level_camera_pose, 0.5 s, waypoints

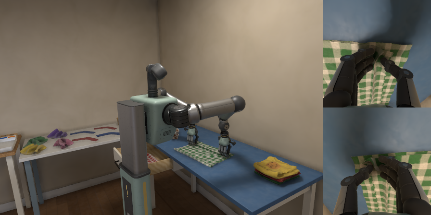R 456 696 1499, 11 99 9, -80 15 -58, 13, tips 0 -19 146, 23 13 147, 0 12 146, -23 13 146. L 251 694 1744, 12 99 7, 79 -14 60, 15, tips 0 17 145, 23 -16 147, 0 -15 147, -23 -16 147. Base. Camera 1559, -1 21 98, 100 5 0
R614674625511599509420515442013t500500500i500500500m500500500r500500500 L563674686512599507579486560015t500500500i500500500m500500500r500500500 B500500500

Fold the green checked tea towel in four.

R615674626508599507419511442026t500495499i500509500m500510501r500516501 L564674687509600504579490560025t500507500i500494500m500494500r500494500
